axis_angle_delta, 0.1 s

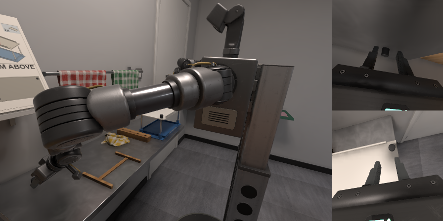R 505 -453 233, 41 0 -91, -1 -100 0, 34. L 626 463 29, 66 11 -74, -17 99 0, 45. Base. Camera 9 768 487, 36 -89 -28, -92 -39 7

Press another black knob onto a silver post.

right position: 0.0 0.0 0.0
left position: 0.0 0.0 0.0
base: 0.0 0.0 0.0
